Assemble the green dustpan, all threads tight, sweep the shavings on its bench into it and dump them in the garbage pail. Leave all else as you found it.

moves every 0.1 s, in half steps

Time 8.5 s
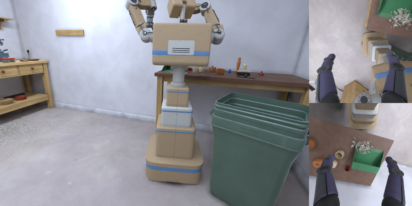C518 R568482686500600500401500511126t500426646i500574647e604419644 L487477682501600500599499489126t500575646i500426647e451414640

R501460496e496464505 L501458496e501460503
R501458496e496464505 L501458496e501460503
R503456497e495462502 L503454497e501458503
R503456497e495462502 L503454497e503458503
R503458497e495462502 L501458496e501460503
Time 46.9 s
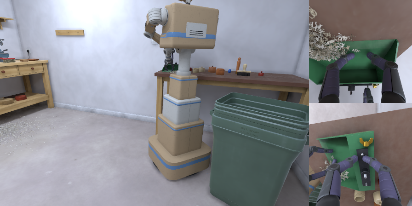C518 R547537746500600500548500588009t500487646i500512647e588438719 L541556716516586548405500532030t500524646i500477647e487464664

R501502496500502500500t500504500i500495500
R500500496500538500500t500504501i500501500
R500500496500584500500t500504501i500501500 Li500494502
R500498496500606500500t500505500 Lt500503501
R501498498500614500500t500502499i500495499 Li500494501
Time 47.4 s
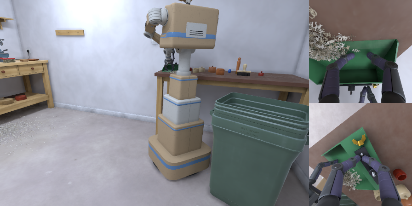C518 R547537746500600500585500553002t500493646i500511647e589442719 L541556716516586548405500532030t500524646i500477647e487464664

R501498496500614500500t500505497i500488496
R501498496500612500500t500508496i500483493
R501496496500614500500t500508496
R501498496500614500500t500502499i500496499
R503498497501614498500t500501499i500497499 Lt500504501
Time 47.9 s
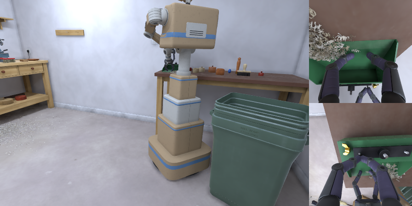C518 R547537746499600500587501450000t500494645i500506646e590447720 L541556716516586548405500531030t500523646i500477646e487464664

R504498500501612498500i500497499e491506495
R504500500500614500500t500504498i500493497
R509502499500612500500t500509496i500487494e497504501
R510502497498614499500t500510496i500486493e496500499
R510502497499612497500i500487493e491502495 Lt500500501i500501500
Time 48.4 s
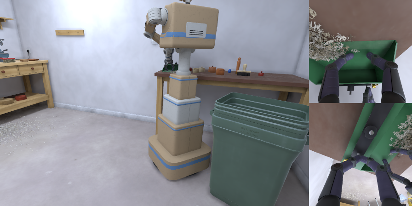C518 R546537746499600500499500400000t500493645i500505646e590448720 L541556716516586548405500532032t500523646i500475646e487464664

R510502495499612497500t500504498i500495497e493504495 Lt500495499i500508498
R508502495498614499500t500500499i500500499e496502499 Lt500492498i500514497
R509502493498614499500e496502499 Li500513497
R507500492498614499500t500503498i500495497e494504498 Lt500498500i500506499
R505500493500614500500t500507496i500488494e494506498 Lt500503501i500499501
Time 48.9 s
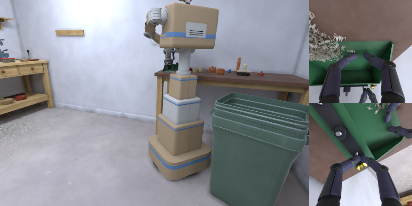C518 R547537747500600500412500453000t500492645i500506645e590448720 L540557716515586548405499532012t500515643i500487644e487464664

R503500492500612500500t500509496i500487494e495508496 Lt500510503i500490503
R502500490497614501500t500506498i500492497e494504498 Lt500512504i500489503
R498500489497614501500t500502499i500498499e491500495 Lt500512504i500488503
R496498488497610501500t500495501i500504502e491500497 Lt500511503i500489503
R495500485499614502500t500498501i500502502e494504498 Lt500511503i500490503
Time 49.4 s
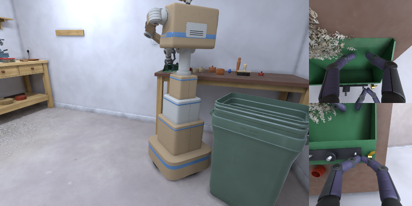C518 R548537747500600500416500554000t500493644i500507645e590448720 L541557716516586548405500532025t500521645i500479645e487464664

R496500488500614500500t500497502e492506497 Li500491503
R502500494500612500500i500498501 Li500491503
R501500496500574500500t500498502i500498500
R501498498500530500500t500501501i500498500 Lt500507502
Lt500506502
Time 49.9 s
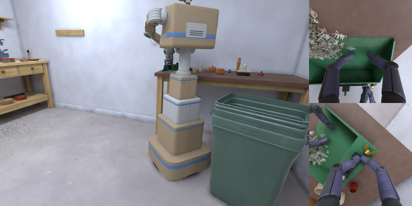C518 R547538746500600500477500597000t500491646i500507647e589450719 L541556716516586548405500532031t500525646i500477646e487464664

Rt500500499i500496498
Rt500503498i500491496
R501496496500498500500t500501499i500495497
R501492496500496500500t500495500i500505499 Lt500505502
R501486496500480500500t500489500i500513500
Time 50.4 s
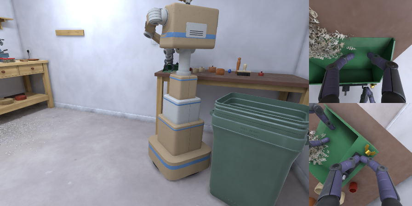C518 R547537746500600500474500597001t500489645i500507646e589449720 L541556716516586548405500532031t500525646i500477647e487464664

R501480498500458500500t500490501i500513501
R501478498500428500500e498468499 Lt500504502
R501478496500400500500e500462500
R504484495500386500500e501472498 Lt500504501
R503492497500384500500
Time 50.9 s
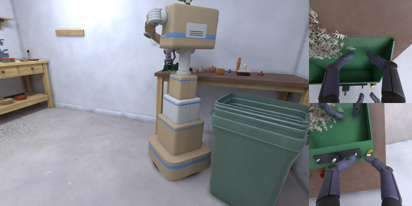C518 R547533746500600500411500546021t500481646i500518647e590442720 L541556716516586548405499532031t500524647i500476647e487464664

R501498498500382500500 L500510496
R499498497500384500500
R501496498500382500500 Lt500503501
R501498496500382500500e496494500
R501498496500382500500e497506501
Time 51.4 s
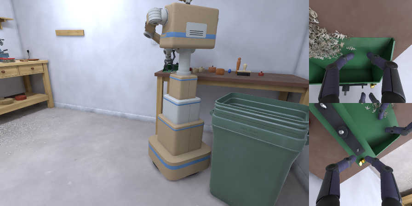C518 R547533746500600500419500441021t500481646i500518647e589438720 L541556716516586548405500532031t500524646i500476647e487464664

R501498496500382500500e497506501 Li500494502
R501498496500382500500e496504499
R501496498500382500500
R501496498500384500500e494504498
R501498496502380501500e500506500 Lt500502501
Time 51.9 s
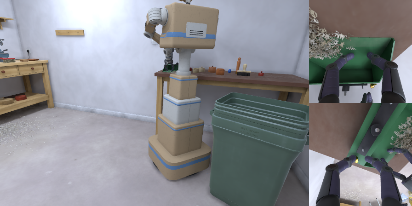C518 R547533746500600500518500402021t500481646i500518647e589438720 L541556716516586548405500532031t500524646i500476647e487464664

R501498496502384501500e500504500 Lt500502500
R501498496500382500500e495506496 Li500495502
R501498498500384500500e496506500
R501496498500384500500e494504498
R501498496500382500500
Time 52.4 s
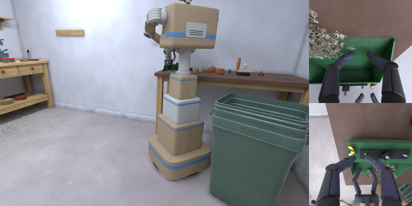C518 R547533746500600500596500471021t500481646i500518647e590438720 L541556716516586548405500532031t500525646i500476647e487464664

R501498496502380501500e498498499 Lt500501501
R501496498502382501500e498504499
R501498498500380500500e494506498
R501498498500382500500
R501496498500386500500e494490498 Lt500501500i500496501
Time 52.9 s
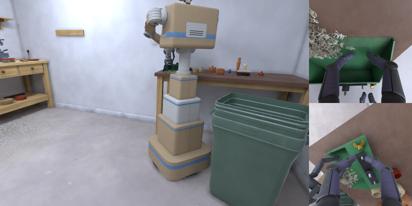C518 R547533746500600500568500573021t500481646i500518647e589437719 L541556716516586548405500532031t500524646i500476647e487464664

R501496496500420500500
R501498496500468500500
hold
Li500497502
Lt500501501
hold
Li500497502
R503498499 Lt500500501i500498502
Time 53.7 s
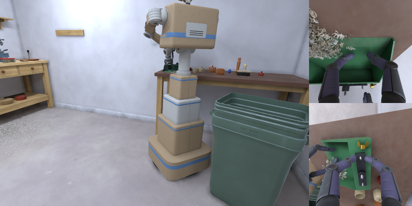C518 R547533746500600500548500588021t500481646i500518647e589436719 L541556716516586548405500532031t500524646i500476647e487464664

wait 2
Li500498501
hold
R496500500t500506500i500495500
R486510508 Lt500501500i500499501
R480518514t500506500i500494500
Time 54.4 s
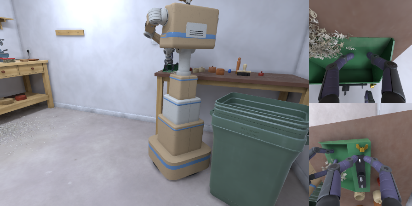C518 R545535748500600500548500588012t500486646i500515647e587438718 L541556716516586548405500532031t500524646i500476647e487464664

R480518514t500506500i500494500
R486510508t500506500i500494500 Li500499501
R493504502t500506500i500494500 Lt500500499
R498500499502518501500t500505500i500494500 Li500500501
R499500497502562501500t500503498i500494497
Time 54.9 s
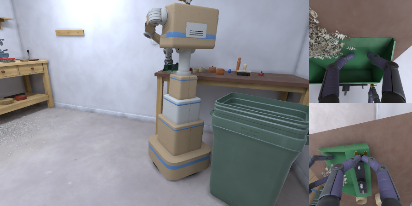C518 R542537750500600500558500582000t500493647i500510648e581443715 L541556716517586548405501532030t500524645i500477646e487464664

R501500496500598500500t500504497i500490495 Lt500499500i500499501
R501500496500612500500
R501500496500614500500t500507498i500489496
R502500494500614500500 Lt500499501
R505502493500616500500
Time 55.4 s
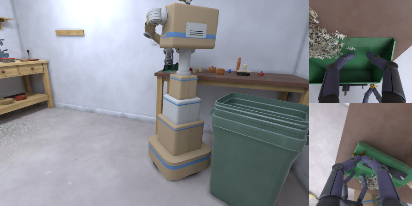C518 R542537750500600500600500492000t500494646i500508647e579449713 L541556716516586548405501531030t500524646i500477647e487464664

R505502493500616500500e488516491
R505502493500614500500e496510494
R504502495500614500500e497506497
R504502495498614499500e498504495
R504502495498616499500e497502497
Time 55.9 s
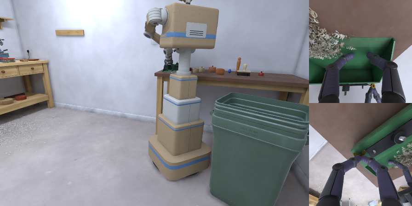C518 R542537750500600500541500409000t500494646i500508647e578451712 L541556716516586548405500531030t500523646i500477647e487464664

R504502495500614500500e498504499
R504504495500614500500e502504501
R507504494500614500500e499506502
R507504494498614499500e499506497 Li500500501
R505504493498616499500e499504497
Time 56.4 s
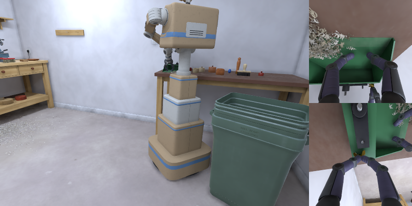C518 R542537750499600500440500420000t500494646i500508647e578450712 L541556716516586548405500531030t500523646i500477647e487464664

R505504493498614499500e501504498
R505504493500614500500e499508497
R505504493500616500500e496508499
R505504493498616499500e499504497
R505504493498616499500e498502499
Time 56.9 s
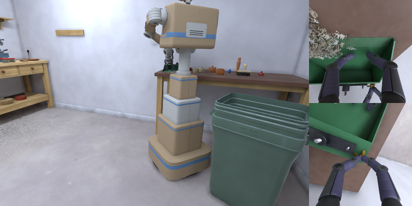C518 R542537750500600500401500514000t500494646i500508647e578450712 L541556716516586548405500531030t500523646i500477647e487464664

R505504493500612500500e497508497
R504504495500614500500e496510494
R504504495499616502500e496510499
R502504494500616500500e501504498
R504504495500598500500
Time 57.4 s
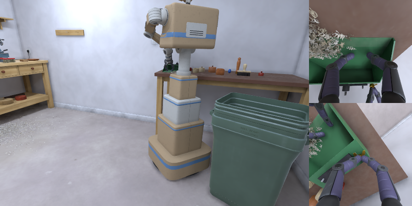C518 R542537750500600500462500593000t500494646i500508647e578451711 L541556716516586548405500531030t500523646i500477647e487464664

R504504495500554500500
hold
hold
R504502495i500490496
R504498495500494500500t500502498i500493496
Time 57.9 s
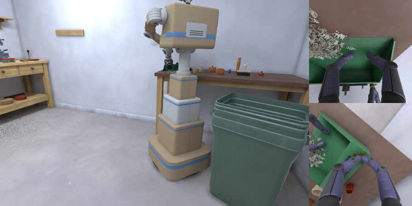C518 R542537750500600500476500597000t500494646i500508647e577451711 L541556716516586548405500531030t500523646i500477647e487464664

R504490495500476500500t500494499i500502498
R504482495500454500500t500488500i500509499
R504478495500426500500t500488501i500511501
R502480494500402500500
R504486495500392500500 Lt500501500
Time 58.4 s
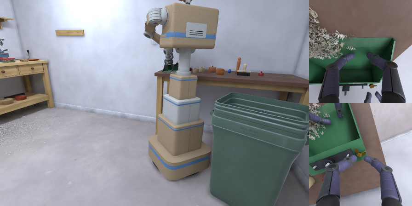C518 R542533750500600500422500563019t500482646i500517647e580446714 L541556716516586548405500532030t500523646i500477647e487464664

R504492495500390500500
R504496495500390500500e504490501
R501498496500390500500e497500497 Li500500501
R501498496500390500500e498504495
R501498496500390500500e495506496 Lt500499500
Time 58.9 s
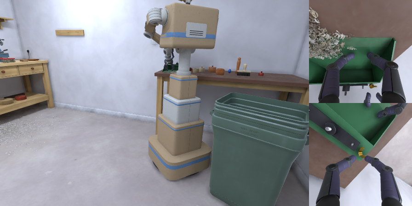C518 R542533750500600500407500464020t500481646i500518647e582442715 L541556716516586548405500532030t500524646i500478647e487464664

R501498496500388500500e493510495 Li500499500
R501498496500388500500
R501498496500390500500e496500499
R503496497500392500500e494504498
R502496494500388500500e495506496 Li500500501
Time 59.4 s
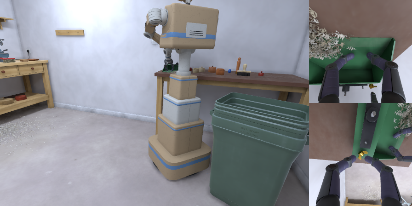C518 R542533750500600500485500401020t500481646i500518647e582442715 L541556716516586548405500532030t500524646i500477646e487464664

R501496496502390501500e496508499
R503498497502390501500
R503498497500390500500e494502500
R501498496500390500500e493508495 Lt500499501
R501498496500390500500e493508495
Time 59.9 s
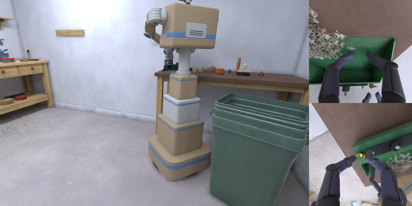C518 R542533750500600500578500437020t500481646i500518647e582442715 L541556716516586548405500532030t500523646i500477646e487464664

R503496497502388501500e497504501
R502498494502396501500
R501498496500438500500e493508495 Li500501501
R501498496500478500500
hold
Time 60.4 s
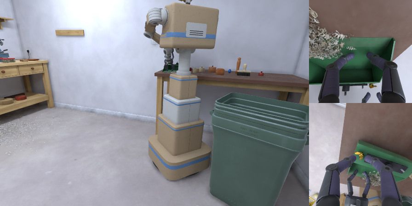C518 R542533750500600500600500492020t500481646i500518647e582443715 L541556716516586548405500532030t500523646i500477647e487464664

R503496497
hold
R501498496500496500500t500506500i500495500
R501508498500476500500
R500518500500458500500t500506500i500494500
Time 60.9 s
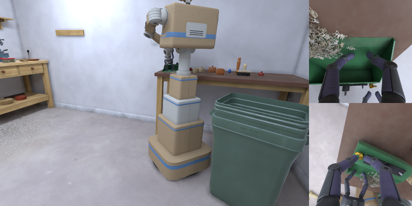C518 R542534750500600500600500505011t500486646i500514647e582443715 L541556716516586548405500532030t500523646i500477647e487464664

R502518501500456500500t500506500i500494500e486524493 Lt500500499
R502514501500466500500t500506500i500494500
R501508498502480501500t500506500i500494500
R501502496502498501500t500501499i500498499
R503500497500542500500t500505497i500492496 Lt500499500
